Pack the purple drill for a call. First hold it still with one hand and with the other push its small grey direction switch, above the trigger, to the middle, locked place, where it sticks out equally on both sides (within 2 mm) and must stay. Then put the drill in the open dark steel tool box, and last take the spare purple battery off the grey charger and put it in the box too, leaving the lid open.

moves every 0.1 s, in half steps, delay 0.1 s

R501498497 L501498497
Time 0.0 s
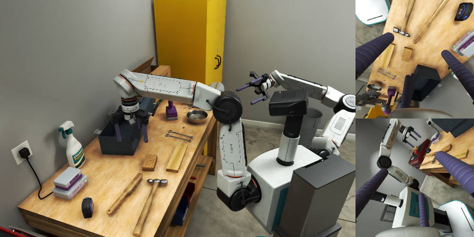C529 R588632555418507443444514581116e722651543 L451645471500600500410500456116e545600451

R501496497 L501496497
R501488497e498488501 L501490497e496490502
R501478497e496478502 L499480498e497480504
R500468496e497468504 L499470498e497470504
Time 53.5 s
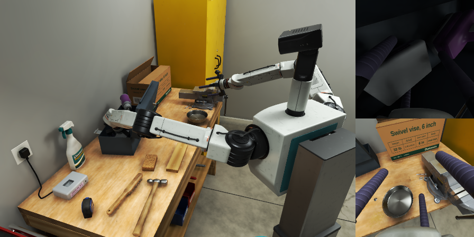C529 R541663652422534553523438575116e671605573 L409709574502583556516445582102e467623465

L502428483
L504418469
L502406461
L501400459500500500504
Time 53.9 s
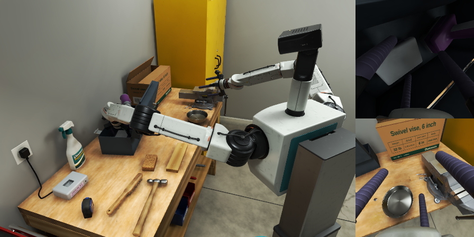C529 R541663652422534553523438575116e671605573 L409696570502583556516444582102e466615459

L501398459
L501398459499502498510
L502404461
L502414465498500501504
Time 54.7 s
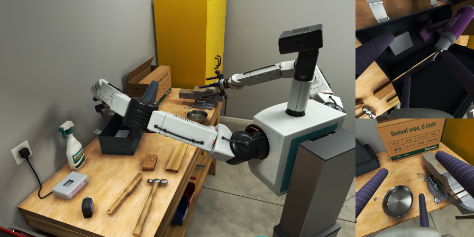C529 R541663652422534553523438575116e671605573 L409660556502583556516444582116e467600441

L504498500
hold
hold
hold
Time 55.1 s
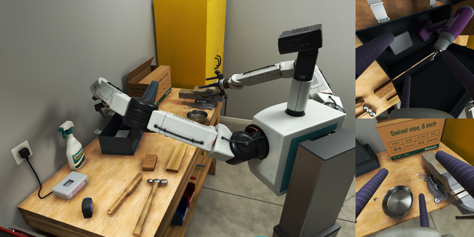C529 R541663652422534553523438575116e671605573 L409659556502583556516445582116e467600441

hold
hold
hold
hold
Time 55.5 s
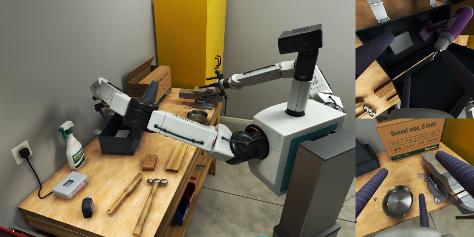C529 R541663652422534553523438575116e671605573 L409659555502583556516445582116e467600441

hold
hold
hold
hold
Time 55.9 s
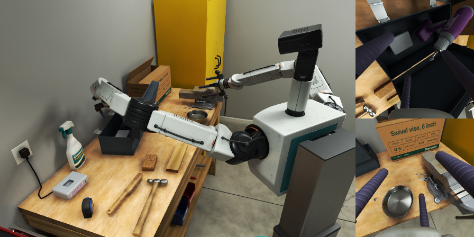C529 R541663652422534553523438575116e671605573 L409659556502583556516445582116e467600441

done
